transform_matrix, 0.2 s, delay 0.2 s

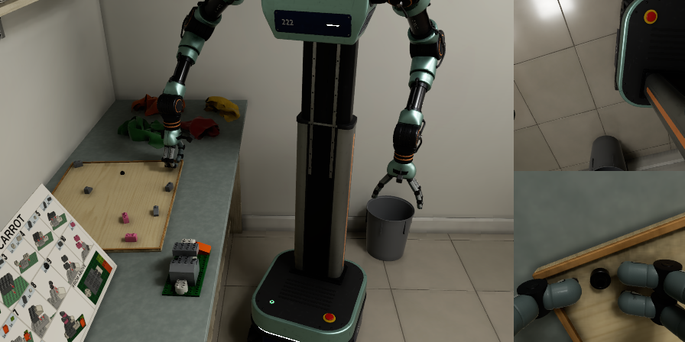R 160 -492 817, 2 0 -100, 100 8 2, 24, tips 0 -21 130, 12 20 130, -12 20 130. L 65 300 788, 0 0 -100, 0 -100 0, 126, tips 0 75 145, 12 -74 147, -12 -74 147. Base. Camera 1533 411 1681, -81 -34 -49, -38 93 -2
right matrix: -0.079 0.997 0.019 0.160 0.997 0.079 -0.001 -0.492 -0.002 0.019 -1.000 0.817; gripper: 0.024; thumb: 0.000 -0.021 0.130; index: 0.012 0.020 0.130; middle: -0.012 0.020 0.130
left matrix: 1.000 -0.003 -0.003 0.065 -0.003 -1.000 -0.001 0.300 -0.003 0.001 -1.000 0.788; gripper: 0.126; thumb: 0.000 0.075 0.145; index: 0.012 -0.074 0.147; middle: -0.012 -0.074 0.147
base: 0.000 0.000 0.000

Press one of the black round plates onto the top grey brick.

right matrix: -0.079 0.997 0.020 0.160 0.997 0.079 -0.003 -0.491 -0.004 0.019 -1.000 0.812; gripper: 0.016; thumb: 0.000 -0.016 0.130; index: 0.012 0.016 0.130; middle: -0.012 0.016 0.130
left matrix: 1.000 -0.003 -0.004 0.065 -0.003 -1.000 -0.001 0.299 -0.004 0.001 -1.000 0.788
